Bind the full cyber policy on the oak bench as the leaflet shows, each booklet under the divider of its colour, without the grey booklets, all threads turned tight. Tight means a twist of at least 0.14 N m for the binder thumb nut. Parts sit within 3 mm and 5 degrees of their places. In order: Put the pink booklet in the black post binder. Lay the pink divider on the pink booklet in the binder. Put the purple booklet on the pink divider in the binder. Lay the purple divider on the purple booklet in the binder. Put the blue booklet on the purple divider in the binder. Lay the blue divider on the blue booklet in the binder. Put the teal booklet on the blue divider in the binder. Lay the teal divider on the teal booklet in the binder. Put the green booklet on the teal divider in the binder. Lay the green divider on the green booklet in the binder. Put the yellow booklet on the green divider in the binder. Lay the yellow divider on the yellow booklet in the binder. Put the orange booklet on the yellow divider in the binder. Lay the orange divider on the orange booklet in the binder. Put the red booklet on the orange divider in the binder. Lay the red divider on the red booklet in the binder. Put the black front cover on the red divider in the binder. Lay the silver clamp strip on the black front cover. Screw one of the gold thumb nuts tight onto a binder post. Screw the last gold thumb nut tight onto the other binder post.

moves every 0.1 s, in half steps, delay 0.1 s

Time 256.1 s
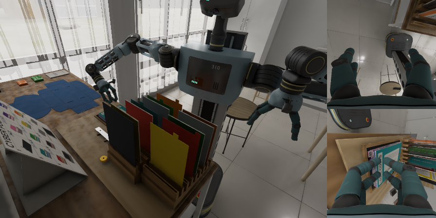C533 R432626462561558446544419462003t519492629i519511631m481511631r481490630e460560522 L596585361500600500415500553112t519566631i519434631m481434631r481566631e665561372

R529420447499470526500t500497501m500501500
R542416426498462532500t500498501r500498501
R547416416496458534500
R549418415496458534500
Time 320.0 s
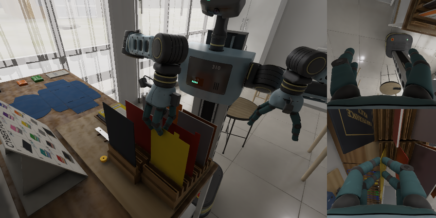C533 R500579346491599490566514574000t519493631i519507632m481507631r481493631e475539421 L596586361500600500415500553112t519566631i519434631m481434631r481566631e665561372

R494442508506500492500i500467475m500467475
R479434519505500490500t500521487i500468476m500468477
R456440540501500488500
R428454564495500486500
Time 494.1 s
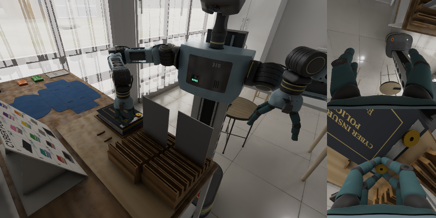C533 R462623410500600500599500488000t519494631i519506631m481507632r481495632e442569484 L596585361500600500415500553112t519566631i519434631m481434631r481566631e666559373

R502500502500628500500
R502498502500620500500
R500498502500584500500
hold
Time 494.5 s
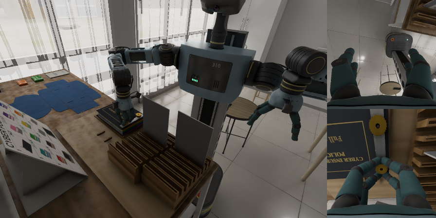C533 R462623410500600500565500424000t519494631i519506631m481508632r481495632e442570484 L596585361500600500415500553112t519566631i519434631m481434631r481566631e666559373

hold
R502500502500502500500
hold
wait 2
R502498502500492500500t500498499i500501499m500499498r500500498
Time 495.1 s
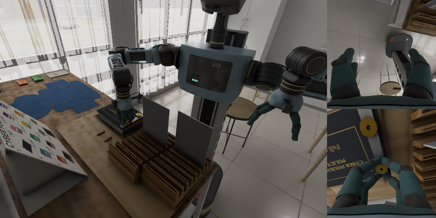C533 R462623410500600500556500417000t519494631i519506631m481508632r481495632e442570484 L596585361500600500415500553112t519566631i519434631m481434631r481566631e666559373

R502498502500456500500t500489500i500511500m500509499r500489500e498490500
R502498502500414500500t500483500i500517500m500516499r500481499
R500498502500384500500t500485501i500517501m500516500r500481500
R500498502500372500500i500511500m500511500r500486500
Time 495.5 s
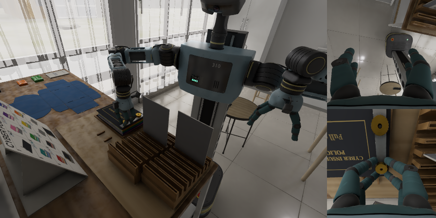C533 R462623410500600500579500439019t519482631i519517631m481517631r481484631e442569483 L596585361500600500415500553112t519566631i519434631m481434631r481566631e666559372

R500500500498370500500r500494500
R502500498498370500500
R504500496496370500500
R508498494494368498500
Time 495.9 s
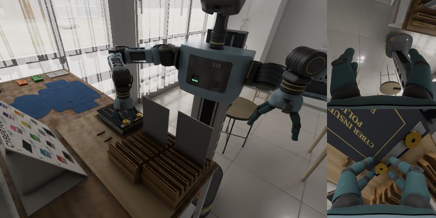C533 R462623409500600499599500514032t519476631i519524631m481524631r481475631e442569484 L596585361500600500415500553112t519566631i519434631m481434631r481566631e666559372

R510498497494368498500
R512498499494368496500
R514498503496370496500e498494502
R516498507496370494500
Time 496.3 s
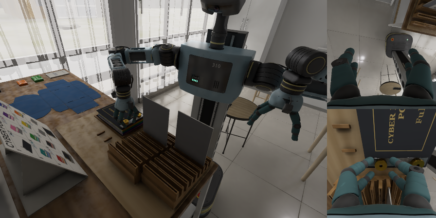C533 R464623408504600498558499581032t519476631i519525631m481525631r481475631e442569483 L596585361500600500415500553112t519566631i519434631m481434631r481566631e666559372

R513498513496370494500
R511498517498370494500
R505498520500370496500
R497498520500368498500
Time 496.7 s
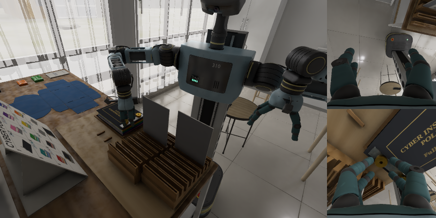C533 R466623410508600501483500599032t519476631i519525631m481525631r481475631e442569484 L596585361500600500415500553112t519566631i519434631m481434631r481566631e666560372

R491498518500368500500
R487498515500368500500
R485500513500370500500
R483500509500378500500e500494496
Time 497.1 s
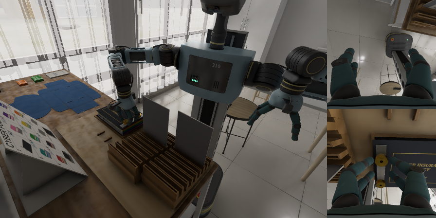C533 R464623413504600507417500556032t519476631i519525631m481525631r481475631e442569483 L596585361500600500415500553112t519566631i519434631m481434631r481566631e666560372

R488500505500414500500
R494498504500456500500
hold
hold
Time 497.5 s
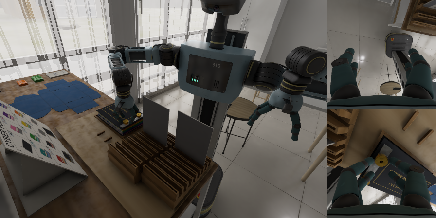C533 R462623414501600508401500511032t519476631i519525631m481525631r481475631e442568483 L596585361500600500415500553112t519566631i519434631m481434631r481566631e666559373

hold
Rt500506500i500495500m500495500r500505500
hold
Rt500506500i500495500r500505500
Rt500501500i500495500m500495500r500505500
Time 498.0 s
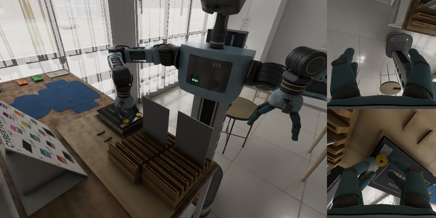C533 R462623414501600508401500511024t519480632i519521631m481521631r481479631e442568484 L596585361500600500415500553112t519566631i519434631m481434631r481566631e666559373

Ri500498500m500495500r500505500
Ri500500499r500505500
Rm500495500r500505500
Rm500495500r500505500
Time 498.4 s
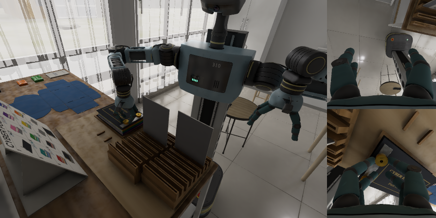C533 R462623414501600508401500511024t519480632i519520631m481516631r481484631e442568483 L596585361500600500415500553112t519566631i519434631m481434631r481566631e666559373

Rr500505500
Ri500501500m500495500r500505500
Rm500495500r500505500
Rm500495500r500505500
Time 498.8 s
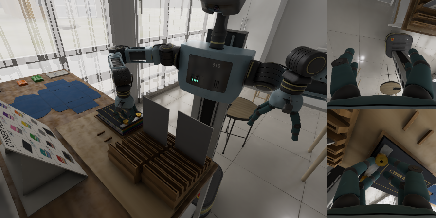C533 R462623414501600508401500511025t519480632i519521630m481511631r481489631e442568483 L596585361500600500415500553112t519566631i519434631m481434631r481566631e666559373

Rm500495500r500505500
Rm500495500r500505500
Rt500508497i500492498m500492496r500508496
Rt500514495i500482494m500483491r500517491
Rt500516494i500479492m500480488r500520488
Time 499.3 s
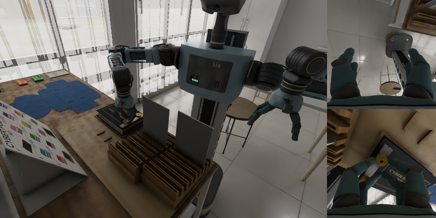C533 R462623414501600508401500511022t519482631i519520630m481506631r481494631e442568483 L596585361500600500415500553112t519566631i519434631m481434631r481566631e666559373

hold
R500500502500504500500t499515494i500480492
R504500500500522500500
R508498500500548500500
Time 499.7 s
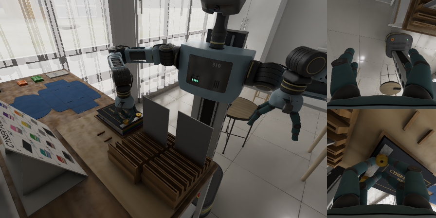C533 R462623414501600508401500513020t519483631i519519630m481505630r481495630e442568483 L596585361500600500415500553112t519566631i519434631m481434631r481566631e666559373

R512498497500584500500t500515494i500479491m500480488r500520488
R514498495500612500500
R515498491500630500500t501516494i500477491m500479487r500521487
R513500489500636500500t501517493i500476490m500478486r500522486
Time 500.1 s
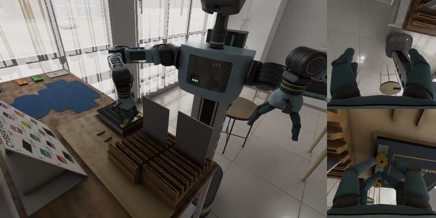C533 R464623413505600507420500561019t518483631i519519630m481505630r481495630e442569483 L596585361500600500415500553112t519566631i519434631m481434631r481566631e666559373

R511500485500638500500
R507498482500638500500t500517493e500498498
R503498482500636500500e500496498
R499498484500636500500e500496500
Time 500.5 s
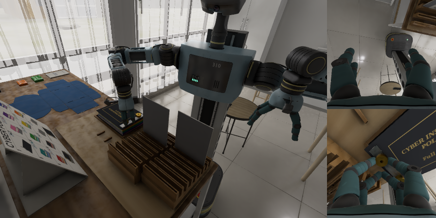C533 R466623410509600501492500600019t519483631i519518630m481505630r481495630e442569483 L596585361500600500415500553112t519566631i519434631m481434631r481566631e666559373

R495498484500636500500e500500500
R491498485500638500500e500500502
R487498489500638502500
R484498491500638502500
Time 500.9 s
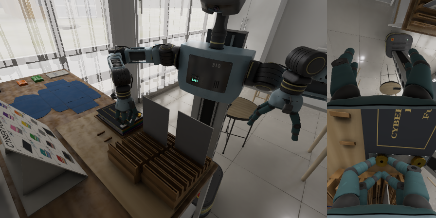C533 R465623406507600495568499573019t519483631i519518630m481505630r481495630e442569483 L596585361500600500415500553112t519566631i519434631m481434631r481566631e666559373

R484498495500636500500
R482498499500636500500
R482498503500636500500
R484498505500634502500
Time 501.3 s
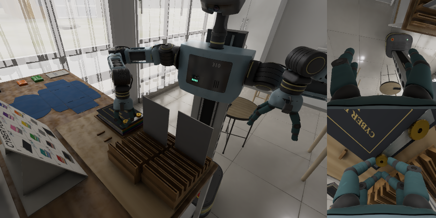C533 R461623405500600492600500499019t518483631i519518630m481505630r481495630e442569484 L596585361500600500415500553112t519566631i519434631m481434631r481566631e666559373

R486498505500616502500
R490500507500590500500e500496496
R494500506500554500500
Ri499476489
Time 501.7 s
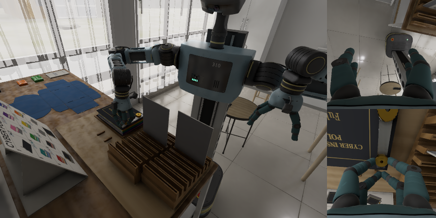C533 R459623406495600493579500438020t517483631i519519631m481505630r481495630e442569484 L596585361500600500415500553112t519566631i519434631m481434631r481566631e666559373

Ri499476488
Ri498476488
R506498504i498476489
Rt501512495i499482492m500483490r500517490
Rt500504499i500494498m500494497r500506497
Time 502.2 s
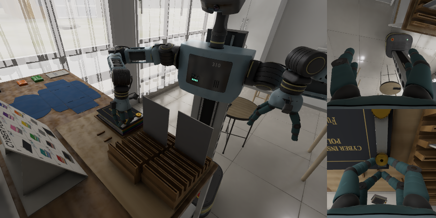C533 R458623406494600494574500433019t518483630i519518630m481505630r481495630e442569483 L596585361500600500415500553112t519566631i519434631m481434631r481566631e666559373

Rt500499500i500501500m500501500r500499500
Rt500497500i500503500m500503500r500497500
Rt500495500i500505500m500505500r500495500
Rt501484500i500516500m500522500r500478500
Rt501483499r500478500
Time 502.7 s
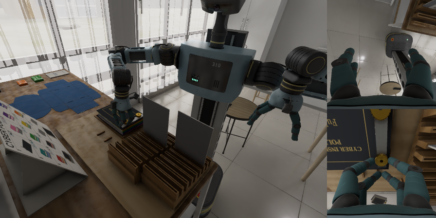C533 R458623406494600494574500433026t518479631i519522630m481508630r481492631e442569483 L596585361500600500415500553112t519566631i519434631m481434631r481566631e666559373

Rt501491500i500508500m500518500r500482500
Rt500501500i500499500m500509500r500491500
Ri500497500
hold
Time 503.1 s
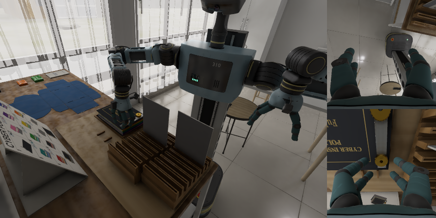C533 R458623406494600494574500433051t518466631i519533631m481529631r481471631e442569483 L596585361500600500415500553112t519566631i519434631m481434631r481566631e666559373

Rt500501500
R500498502
R500492502
R500482504500498500500
R496462506502484498500
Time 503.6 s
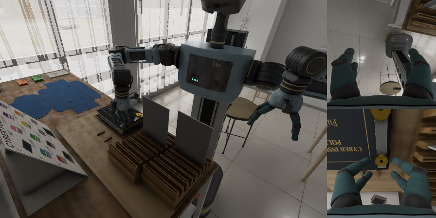C533 R458623406494600494574500433046t518469631i519531631m481530631r481470631e442569483 L596585361500600500415500553112t519566631i519434631m481434631r481566631e666559373

R489444511506466496500
R481434521508438494500
R476436535512416495500
R475442551510400497500
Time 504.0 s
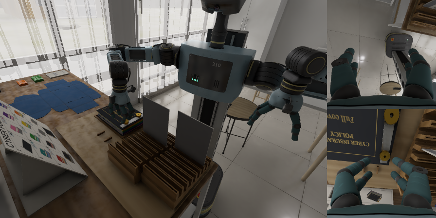C533 R457614408497600496585500448046t518469631i519531631m481530631r481470631e442567485 L596585361500600500415500553112t519566631i519434631m481434631r481566631e666559373

R477448563506392498500
R480454571504388498500
R482456575502388500500
R482458577502388500500
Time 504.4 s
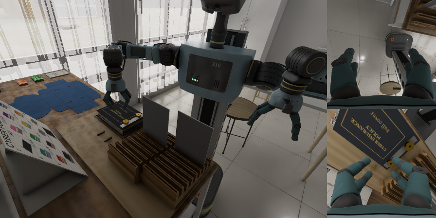C533 R453605418500600499600500509046t518469631i519531631m481530631r481470631e443563493 L596585361500600500415500553112t519566631i519434631m481434631r481566631e666559373

R482460577500388500500
R482460575500390500500
R484462571500398500500e531488560
R487470557502418500500e526494543
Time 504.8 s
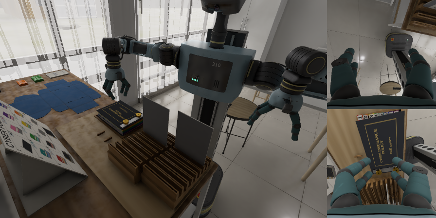C533 R449598431500600499572500570046t518469631i519531631m481530631r481470631e448559506 L596585361500600500415500553112t519566631i519434631m481434631r481566631e666559373

R492480540502442500500e516500529
R495488522502468500500
hold
hold
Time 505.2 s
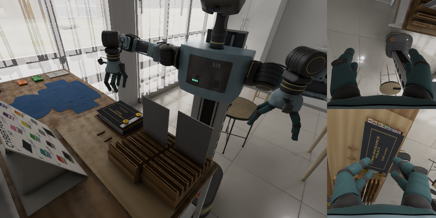C533 R447593439500600500538500592046t518469631i519531631m481530631r481470631e452558513 L596585361500600500415500553112t519566631i519434631m481434631r481566631e666559372

hold
hold
R509506488t500505500i500496500m500495500r500505500
R518514471498500498500
R531526444i500496500m500495500r500505500
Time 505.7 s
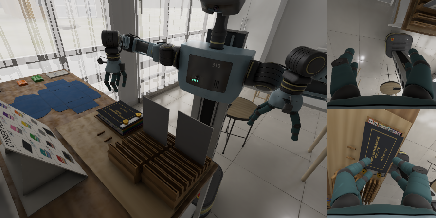C533 R448593439500600500537500593044t518470631i519531631m481530631r481470631e452558512 L596585361500600500415500553112t519566631i519434631m481434631r481566631e666559372

R542536422496500496500t500503500i500496500
R551542409496500494500t500504499i500493499m500493498r500507498
R553544403496500492500t500501500i500497500m500499500r500501500
R555546403496500492500t500504499i500494499m500493498r500507498
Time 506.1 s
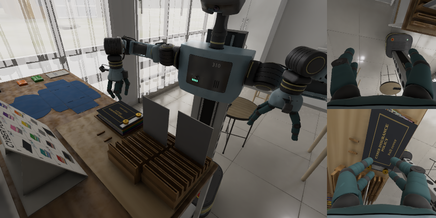C533 R454599426503600499537500593034t518475631i519525631m481524631r481476631e446561501 L596585361500600500415500553112t519566631i519434631m481434631r481566631e666559372

R553548407496500494500t500499501i500501501m500502501r500498501
R546552424496500496500
R537558450496500496500e495520450
R525562479e499512486
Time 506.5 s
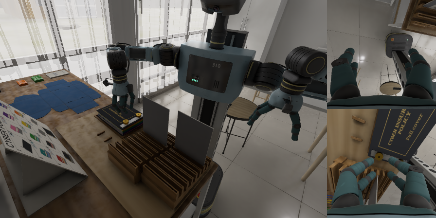C533 R463608410507600499537499593031t518476631i519523631m481522631r481478631e441566484 L596585361500600500415500553112t519566631i519434631m481434631r481566631e666559372

R514562503
R505554510
R501542510
R502528504
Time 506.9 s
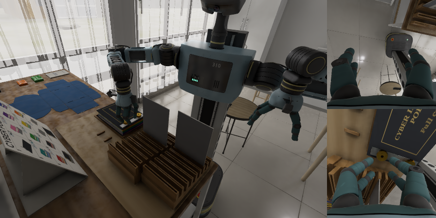C533 R466619408508600498537499593033t518475631i519524631m481524631r481476631e441568483 L596585361500600500415500553112t519566631i519434631m481434631r481566631e666559373

R500518502
R500510502
R500504502
hold
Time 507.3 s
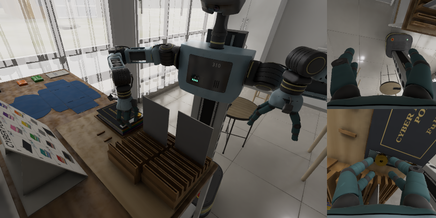C533 R466623408508600497537499593033t518475631i519524631m481524631r481476631e442569483 L596585361500600500415500553112t519566631i519434631m481434631r481566631e666559373

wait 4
R500498500
hold
hold
R500498502
hold
hold
Rt500506500i500494500m500495500r500506500
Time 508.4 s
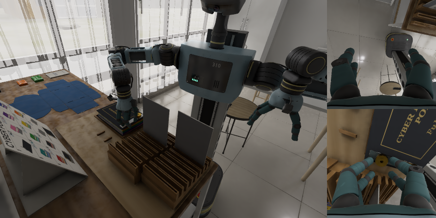C533 R466623408508600497537500593033t518475631i519524631m481524631r481476631e442569483 L596585361500600500415500553112t519566631i519434631m481434631r481566631e666559373

hold
Rt500506500m500495500
Rt500506500i500494500m500495500r500506500
Rt500501500i500499500m500495500r500506500
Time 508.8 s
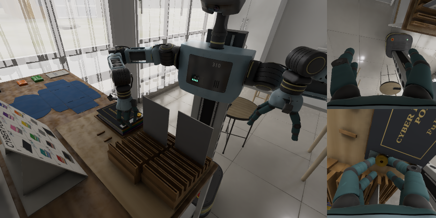C533 R466623408508600497537500593023t518481632i519520632m481519631r481481631e442569483 L596585361500600500415500553112t519566631i519434631m481434631r481566631e666559373

Rm500495500
Rm500495500r500506500
Rm500495500r500506500
Rm500495500r500506500
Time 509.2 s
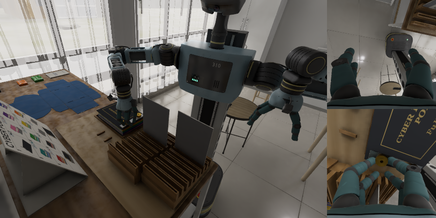C533 R466623408508600497537500593023t518481632i519520632m481514631r481488631e442569483 L596585361500600500415500553112t519566631i519434631m481434631r481566631e666559373

Rm500495500r500506500
Rm500495500r500506500
Rm500495500
Rt500502499i500497499m500499499r500502499
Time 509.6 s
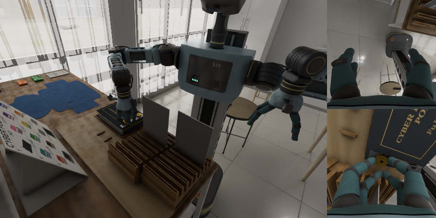C533 R466623408508600497537500593023t518481632i519520632m481509631r481494632e442569483 L596585361500600500415500553112t519566631i519434631m481434631r481566631e666559373

Rt500509497i500487496m500490495r500510495
Rt500515494i500478491m500481489r500519488
Rt500518492i500472487m500476485r500524484
R500498500500508500500m500477486r500523485
R500498498500524500500
R498498498500536502500
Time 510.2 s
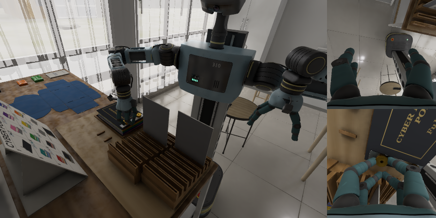C533 R466623408508600497539499592019t518483630i519518631m481507630r481496630e442569483 L596585361500600500415500553112t519566631i519434631m481434631r481566631e666559373

R498498496498544502500
R498498498498538500500
R500498498500524500500
hold
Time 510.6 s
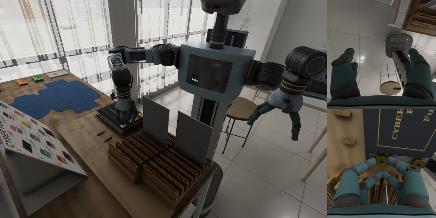C533 R465623407507600495559500581020t517483630i519518631m481507630r481496630e442569484 L596585361500600500415500553112t519566631i519434631m481434631r481566631e666559373

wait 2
Rt501513495i500479491m500483491r500517490
Rt501504499i500493498m500494497r500506497
Rt500499500i500501500m500501500r500499500
Rt500497500i500503500m500503500r500497500
Rt500495500i500504500m500505500r500495500
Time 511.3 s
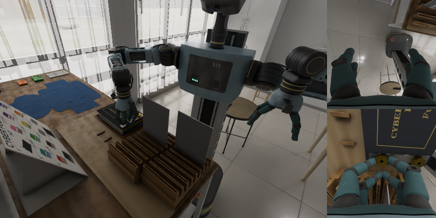C533 R465623407507600495561500580022t517482631i519520632m481508630r481495630e442569483 L596585361500600500415500553112t519566631i519434631m481434631r481566631e666559373

Rt501483500i500515499m500521500r500476500
Rt501486500i500513499
Rt501494500i500506499r500481500
Rt501501500m500508500
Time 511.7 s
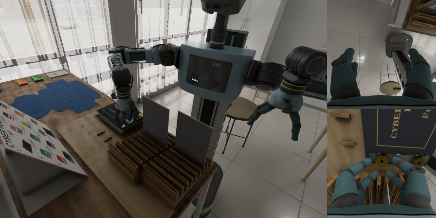C533 R465623407507600495561500579046t518469631i519531631m481522631r481479631e442569483 L596585361500600500415500553112t519566631i519434631m481434631r481566631e666559373

Ri500498500r500496500
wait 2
R500498502
R500492502m500501500
R500480504
